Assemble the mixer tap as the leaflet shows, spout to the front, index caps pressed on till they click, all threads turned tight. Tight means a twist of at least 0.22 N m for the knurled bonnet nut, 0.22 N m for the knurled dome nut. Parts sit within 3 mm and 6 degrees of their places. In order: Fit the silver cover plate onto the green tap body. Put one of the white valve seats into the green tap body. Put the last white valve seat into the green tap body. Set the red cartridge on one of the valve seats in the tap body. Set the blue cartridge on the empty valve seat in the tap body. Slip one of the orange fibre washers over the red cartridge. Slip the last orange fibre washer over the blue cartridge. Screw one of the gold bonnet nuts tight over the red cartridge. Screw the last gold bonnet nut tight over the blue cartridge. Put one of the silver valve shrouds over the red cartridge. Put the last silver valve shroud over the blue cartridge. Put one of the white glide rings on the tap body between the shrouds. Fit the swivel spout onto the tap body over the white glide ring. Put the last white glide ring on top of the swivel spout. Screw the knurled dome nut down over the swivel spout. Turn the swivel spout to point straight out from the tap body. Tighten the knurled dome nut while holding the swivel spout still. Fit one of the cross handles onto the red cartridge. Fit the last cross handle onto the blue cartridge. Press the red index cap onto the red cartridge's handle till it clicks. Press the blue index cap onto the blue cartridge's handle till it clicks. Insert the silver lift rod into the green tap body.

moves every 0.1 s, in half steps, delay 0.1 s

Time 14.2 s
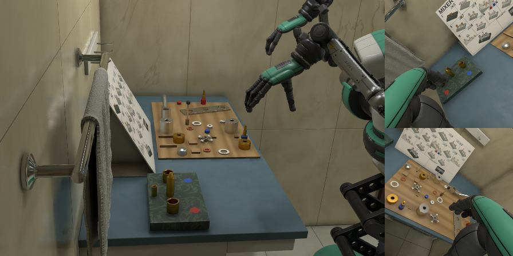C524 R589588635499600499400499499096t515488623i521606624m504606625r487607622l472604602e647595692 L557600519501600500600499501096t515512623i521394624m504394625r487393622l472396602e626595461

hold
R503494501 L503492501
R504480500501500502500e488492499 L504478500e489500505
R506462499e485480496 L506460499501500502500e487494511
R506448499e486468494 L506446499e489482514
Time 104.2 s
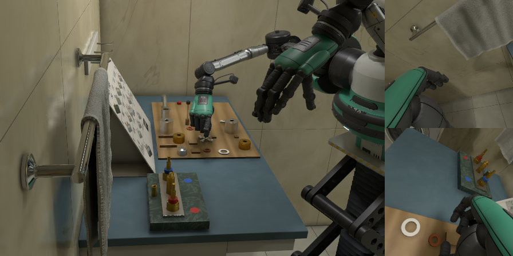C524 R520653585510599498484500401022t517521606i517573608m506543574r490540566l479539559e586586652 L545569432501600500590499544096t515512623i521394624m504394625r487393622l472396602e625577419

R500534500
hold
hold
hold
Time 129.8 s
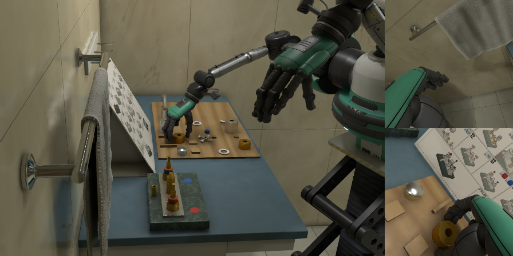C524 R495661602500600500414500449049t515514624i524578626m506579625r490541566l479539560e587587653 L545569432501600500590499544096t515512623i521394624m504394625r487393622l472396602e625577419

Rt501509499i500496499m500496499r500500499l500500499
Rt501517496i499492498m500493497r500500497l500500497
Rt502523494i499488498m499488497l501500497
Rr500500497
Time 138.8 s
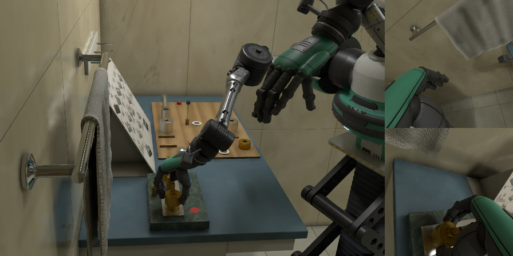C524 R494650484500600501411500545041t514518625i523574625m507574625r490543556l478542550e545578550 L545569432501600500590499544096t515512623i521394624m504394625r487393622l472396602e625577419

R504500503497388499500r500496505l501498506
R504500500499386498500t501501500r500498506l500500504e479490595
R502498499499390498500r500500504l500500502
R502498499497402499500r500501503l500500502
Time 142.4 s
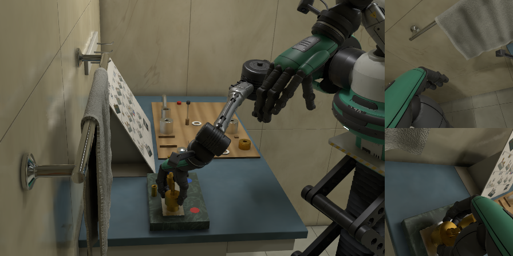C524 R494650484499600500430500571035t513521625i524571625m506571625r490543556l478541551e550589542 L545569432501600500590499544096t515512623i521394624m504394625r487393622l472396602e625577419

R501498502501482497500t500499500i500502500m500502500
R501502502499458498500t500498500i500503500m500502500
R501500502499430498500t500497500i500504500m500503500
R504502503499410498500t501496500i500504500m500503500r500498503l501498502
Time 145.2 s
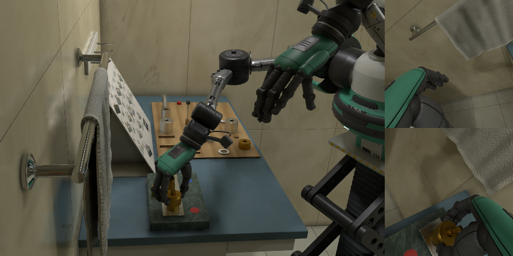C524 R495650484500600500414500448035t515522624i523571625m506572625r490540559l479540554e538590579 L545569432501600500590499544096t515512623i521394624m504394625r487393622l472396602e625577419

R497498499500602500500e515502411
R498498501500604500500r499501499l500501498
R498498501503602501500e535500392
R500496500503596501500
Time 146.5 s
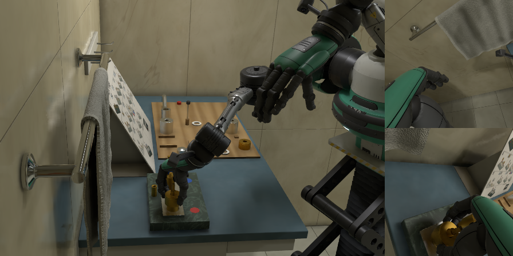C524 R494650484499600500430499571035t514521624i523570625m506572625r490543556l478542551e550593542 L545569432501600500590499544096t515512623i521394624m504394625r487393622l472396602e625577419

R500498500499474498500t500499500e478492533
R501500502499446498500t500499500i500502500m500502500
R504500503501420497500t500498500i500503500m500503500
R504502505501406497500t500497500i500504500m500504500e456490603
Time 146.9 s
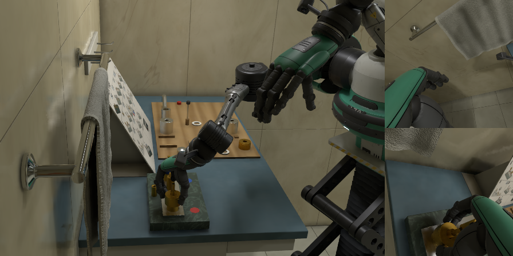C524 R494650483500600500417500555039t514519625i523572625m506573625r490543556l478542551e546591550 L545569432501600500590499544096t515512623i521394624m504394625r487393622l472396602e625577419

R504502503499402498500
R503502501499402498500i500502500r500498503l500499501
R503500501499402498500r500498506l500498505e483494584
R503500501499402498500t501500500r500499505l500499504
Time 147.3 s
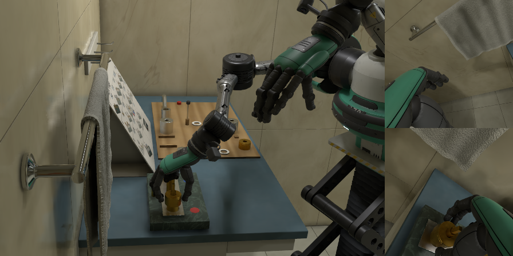C524 R494650484499600500400499490045t514516625i523576625m506577625r490542556l478541551e539590570 L545569432501600500590499544096t515512623i521394624m504394625r487393622l472396602e625577419

R501500502499404498500t501501500r500500503l500500504
R501500502499408498500r500500502l501499504
R500498500499412498500i500501501r500500502l501499504e500498527
R499498498497414499500r500500502
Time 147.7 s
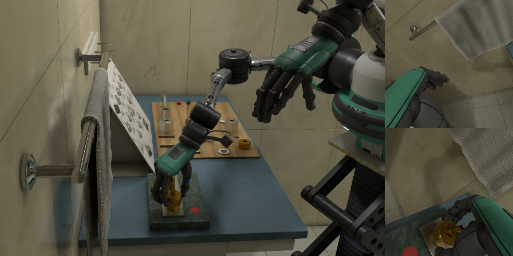C524 R495650484500600501429500430045t515516625i523576625m506577625r490541562l478540557e537590582 L545569432501600500590499544096t515512623i521394624m504394625r487393622l472396602e625577419

R497498499497418499500r500500502
R498500501499424498500t500505500i500495500m500495500r500500503
R500498500499436498500t500506500i500493500
R501498497499452498500t500506500i500493500m500495500
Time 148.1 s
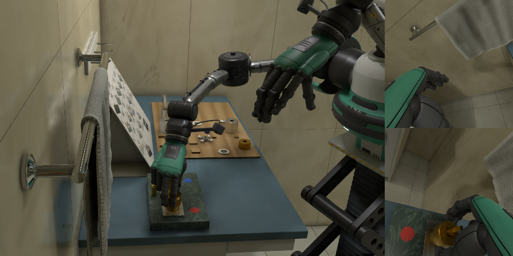C524 R494650484499600501480501402043t515518625i523576626m506576626r490541565l479539559e538593581 L545569432501600500590499544096t515512623i521394624m504394625r487393622l472396602e625577419

R500498500499472498500t500502499i500497499m500499499
R500500500500496500500t500508498i500496498m500498499r500500499l500500499
R500500500500528500500t500514497i500493498m500495498r500500497l501500497e498486519
R500498500500552500500t501515497m500494499
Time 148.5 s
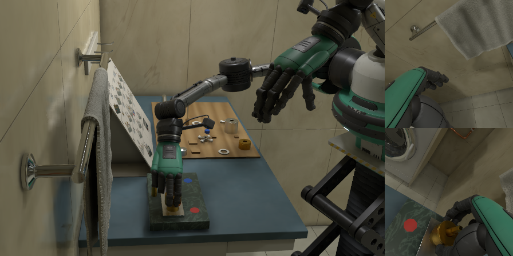C524 R494650484500600500501500400037t515520624i523572625m506572625r490541566l479539559e538595577 L545569432501600500590499544096t515512623i521394624m504394625r487393622l472396602e625577419

R501498502498568501500t502515497i499493499r500500497l501501497
R502498499498578501500i499492498r500500497
R502500499500584500500m500494498r500500497l500500498e500498509
R502498499500590500500r500500497l500500498e502516495
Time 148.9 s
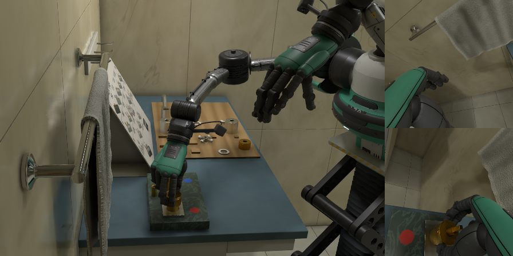C524 R494650484500600500458500409035t514522624i524572625m506572625r490541562l479540555e537590583 L545569432501600500590499544096t515512623i521394624m504394625r487393622l472396602e625577419

R502498499501594502500
R501498497501600502500t503514497r500501497l500501498
R501496497501602502500
R499496498501602502500e511500417
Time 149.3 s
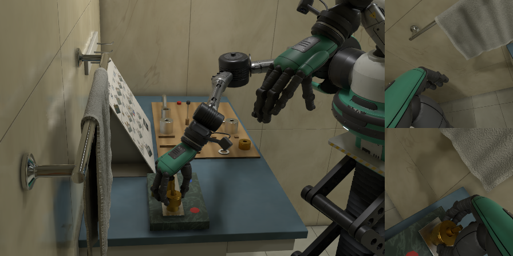C524 R494650484500600500411500455035t514522624i524571625m506571625r490541559l479540553e538592578 L545569432501600500590499544096t515512623i521394624m504394625r487393622l472396602e625577419

R499496498501602502500t504515497i498492499r500501498l500501499
R499496498501604502500e529500395
R499496498503600501500
R497494499503594501500e550494387
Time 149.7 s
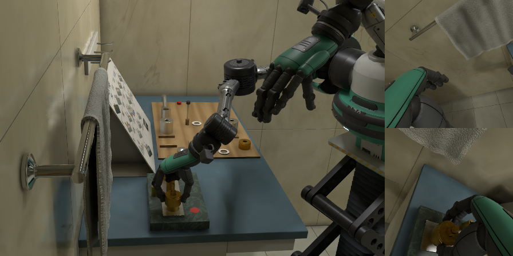C524 R494650484500600499403500526035t514521624i523571625m506571625r490542556l478541552e541593561 L545569432501600500590499544096t515512623i521394624m504394625r487393622l472396602e625577419

R497494499500578500500
R499494498500544500500
hold
hold
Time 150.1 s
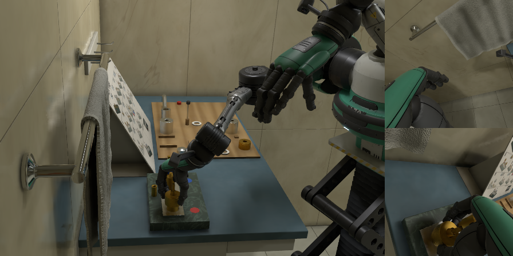C524 R495651484500600500429500571035t513521624i523571626m506571625r490542556l478542551e550593543 L545569432501600500590499544096t515512623i521394624m504394625r487393622l472396602e625577419

Rt507516497r499501499l500500499
Rt504509499i500496499m500497499r500501500
Rt500502500i500499500m500499500r501500500l500500501
R500496500500494500500t500499500i500501500m500501500r500499500l500500501
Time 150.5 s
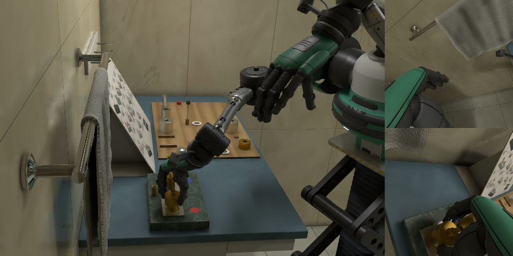C524 R495651484500600500430500571035t513521624i523571626m506571625r490543556l478542551e550593543 L545569432501600500590499544096t515512623i521394624m504394625r487393622l472396602e625577419

R500498500500484500500t500499500i500502500m500502500
R500500500501468497500t500499500i500502500m500502500
R501500502501438497500t500498500i500503500m500503500
R504500503501414497500t500497500i500504500m500504500
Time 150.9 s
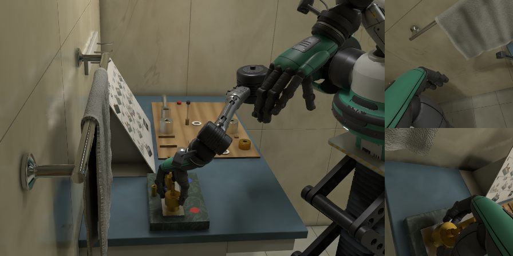C524 R494650484500600500422500562040t513518625i523573626m506574625r490542556l478542552e547593547 L545569432501600500590499544096t515512623i521394624m504394625r487393622l472396602e625577419

R504502505499404498500t501498500i500504500m500502500r500500502l501500501e459490604
R504500503499404498500m500501500r500498503l501498503
R503500501499404498500t502500500r500499505l500499503
R503502501499402498500l501498503e485496580
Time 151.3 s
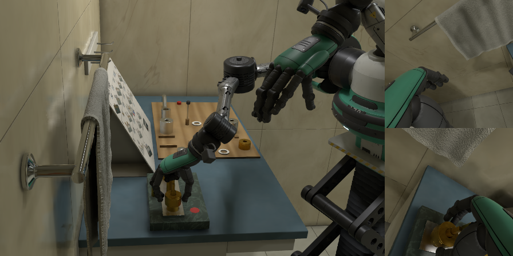C524 R494650484500600500400500502046t513516625i523577626m506577625r490541558l478541553e539591567 L545569432501600500590499544096t515512623i521394624m504394625r487393622l472396602e625577419

R501502502499402498500r500500502l501498503
R501500502499404498500r500501504l501499503
R500500500499408498500
R500498500497410499500l500500502
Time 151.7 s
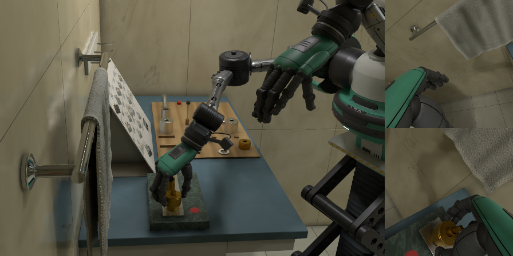C524 R495650484500600501422501438046t515516625i523577626m506577625r490540562l479539557e538591581 L545569432501600500590499544096t515512623i521394624m504394625r487393622l472396602e625577419

R498498501497412499500r500500502
R496498502499416498500t500502500i500498500m500498500r500499502l500500502
R499498498499428498500t500505500i500494500m500495500
R501500497496442497500t500505500
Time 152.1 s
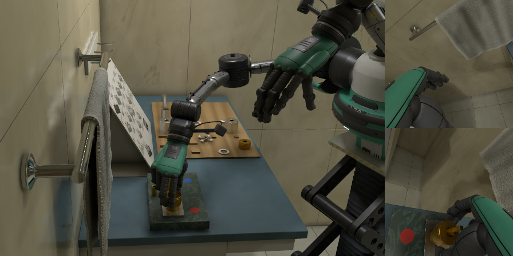C524 R494650484499600501474501404045t515517625i523577626m506576625r490541566l479539559e538594582 L545569432501600500590499544096t515512623i521394624m504394625r487393622l472396602e625577419

R500500500497462499500t500505500i500494500m500495500
R500500500500482500500t500502500i500498500m500499500
R500500500502512499500t500507499i500496499m500497499r500500498l500501498e497490508
R500500500502540499500t500513497i500494498m500495498r500500497l501500497
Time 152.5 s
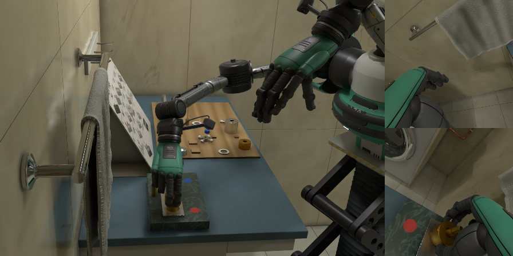C524 R494650484500600500503500400037t515520625i524572626m506572626r490540566l479539560e539597577 L545569432501600500590499544096t515512623i521394624m504394625r487393622l472396602e625577419

R501500502500564500500t501515497i499494498m500495498r500500497l501500497
R501498502498578501500t502516496i499492498m500493498r500500497l501500497
R501498502498584501500t502515497r500500497
R502498499500586500500r500500497l500500498
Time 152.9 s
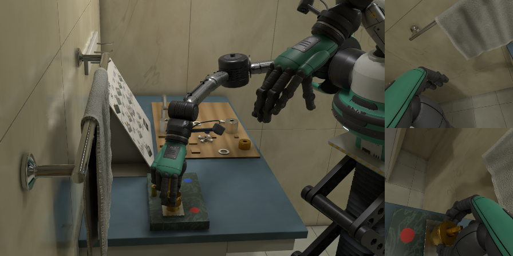C524 R494650484500600500463500407034t514522624i524571625m506571625r490540563l479539556e538593583 L545569432501600500590499544096t515512623i521394624m504394625r487393622l472396602e625577419

R502498499500590500500m500492498r500500497l500500498
R500498500501594502500
R500498500501600502500t503514497r500501497l500501498
R499498498501602502500
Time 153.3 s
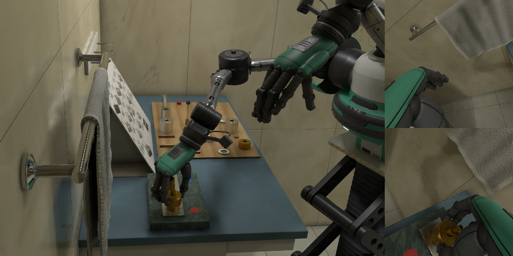C524 R494650484500600500415500447034t515522624i524571625m506571625r490540559l479539554e537591580 L545569432501600500590499544096t515512623i521394624m504394625r487393622l472396602e625577419

R499498498501602502500e517502410
R499496498500602500500r499501499l500501499
R499496498500602500500
R499496498502598499500
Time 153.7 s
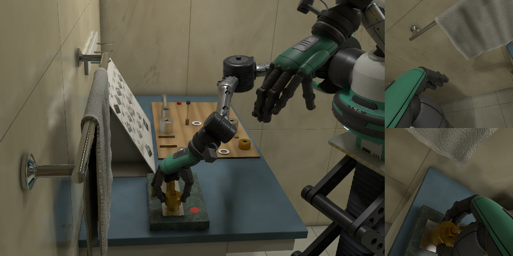C524 R494650484500600499401500516034t515521624i524570625m506570625r490541557l479540552e540592563 L545569432501600500590499544096t515512623i521394624m504394625r487393622l472396602e625577419

R499494498503590501500m500494498r500501499l500501499
R500494500501562502500
hold
Rt506516497i499494499r500501499
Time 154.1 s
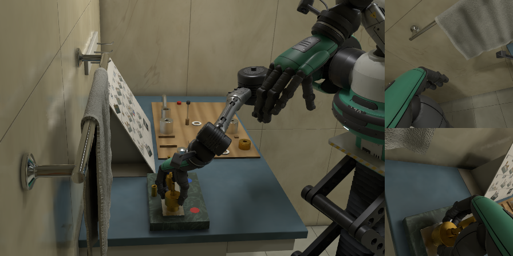C524 R494651484500600500428500569034t513521624i524569625m506571625r490542556l478542551e550594544 L545569432501600500590499544096t515512623i521394624m504394625r487393622l472396602e625577419

hold
Rt505514497i499495499m500494498
Rt501506499i499498499m500498499
R499496498501498497500t499500500i500500499m500501500r500499500
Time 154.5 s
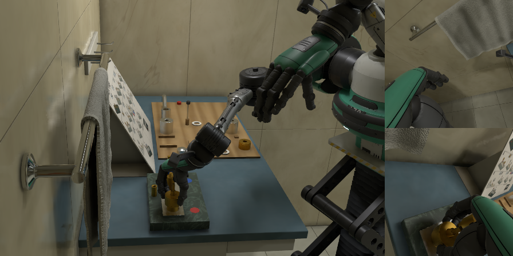C524 R494651484499600500429500571034t514521624i524570625m506571625r490543556l478542551e550594543 L545569432501600500590499544096t515512623i521394624m504394625r487393622l472396602e625577419

R500496500501490497500t499499500i500501500m500501500
R502498499501480497500t500499500i500502500m500502500
R503502501499452498500t500498500i500503501m500502500e462494560
R503502501499424498500t500496500i500504500m500504500
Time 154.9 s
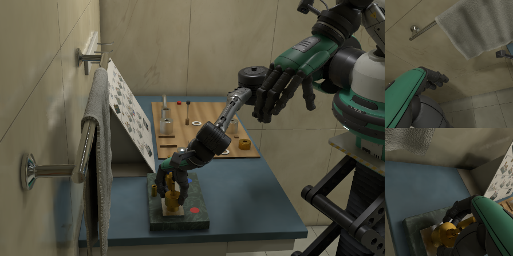C524 R494650484500600500425500566038t513519624i524571625m505573625r490542556l478542551e549593545 L545569432501600500590499544096t515512623i521394624m504394625r487393622l472396602e625577419

R504502505501408497500t500497500i500504500r500500501l500500501
R504500503501402497500t501499500r500499502e464490600
R503500501499402498500r500499503l501497503
R503500501499402498500t502501500i500501500m501500500r500499507l500499503
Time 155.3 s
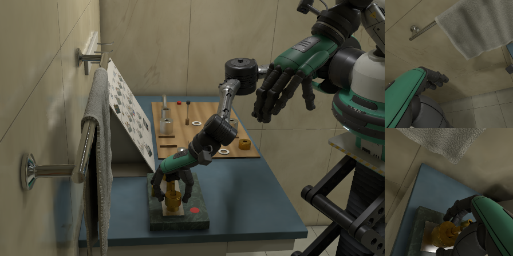C524 R494650484500600501401500511045t513516624i524576625m505577625r490542557l478542551e540592564 L545569432501600500590499544096t515512623i521394624m504394625r487393622l472396602e625577419

R503500501499402498500r500499506l501498506e489496579
R501500502498402496500
R500498500496406497500r500500502l501499504
R498498501497410499500r500500502e500498531
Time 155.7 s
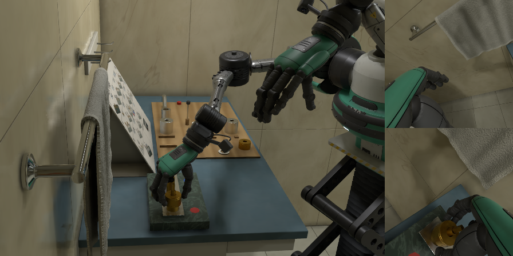C524 R495650484500600501417501444045t515516624i524577625m506577625r490540564l479539557e537591580 L545569432501600500590499544096t515512623i521394624m504394625r487393622l472396602e625577419

R498498501497412499500r500500502
R496498500499414498500
R499500498499420498500t500505500i500496500m500495500
R499498498497434499500
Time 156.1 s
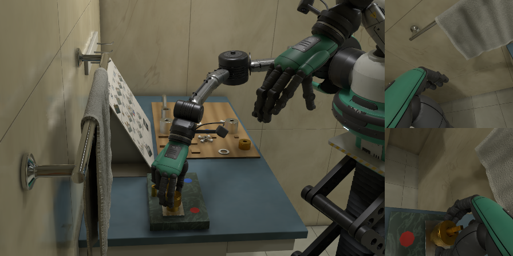C524 R494650484500600501466501406045t515516624i524577625m506577625r490540566l479539559e538592582 L545569432501600500590499544096t515512623i521394624m504394625r487393622l472396602e625577419

R500498500497452499500t500505500i500496500m500495500
R500498500497472499500t500499500i500496500m500496500
R500498500500498500500t500504499i500499500m500498499
R500500500500528500500t500510498i499497499m500496498r500500498l500501498e495484518
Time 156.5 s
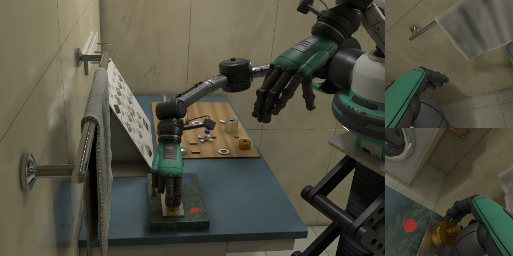C524 R494650484500600500502500400038t516519625i524572625m506572626r490540566l479539559e538596577 L545569432501600500590499544096t515512623i521394624m504394625r487393622l472396602e625577419

R501500502500552500500t500516497i499496499m500494498r500500497l501500497
R501498502500568500500t501515497l501500497
R502500499500576500500i500494499m499492498r500500497l501500498
R502500499500582500500r500500497l500500498e499484507
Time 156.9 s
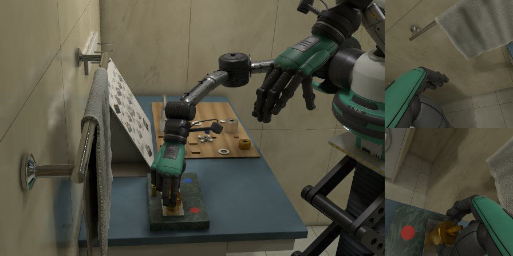C524 R494650484500600500471500404035t515522624i523572625m507572625r490540563l479539557e538592582 L545569432501600500590499544096t515512623i521394624m504394625r487393622l472396602e625577419

R500498500500588500500r500500497l500500498
R500498500501592502500i499494499r500500497l500500498
R500498500501596502500
R500498500501600502500r500501497l500501498e505498436
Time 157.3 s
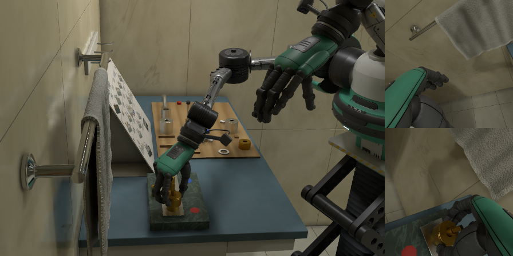C524 R494650484500600500421500438035t515522624i524571625m506572625r491540560l479539554e537590581 L545569432501600500590499544096t515512623i521394624m504394625r487393622l472396602e625577419

R499498498501604502500
R497498499503604501500
R498496501502604499500t502515497m500493498r499501499l500501499e528506398
R500496500500600500500
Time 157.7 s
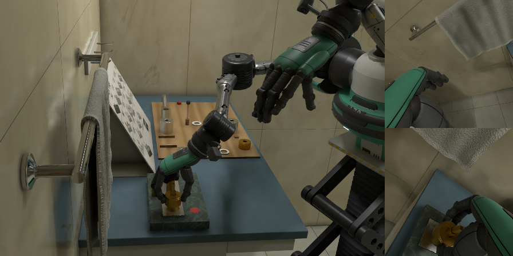C524 R494651484500600500400500506035t514520624i524570625m506571625r491541557l479540552e539591566 L545569432501600500590499544096t515512623i521394624m504394625r487393622l472396602e625577419

R499496498501594502500
R499494498503580501500i499496499r500502499l500501499
R500494500502548499500
hold
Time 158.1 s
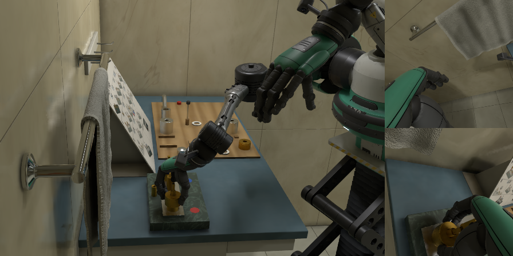C524 R494651484500600500424500566035t512521624i523570625m506571626r490542556l478541551e548592545 L545569432501600500590499544096t515512623i521394624m504394625r487393622l472396602e625577419

R501496502t505515497
hold
hold
Rt503510498i500497499m500495498
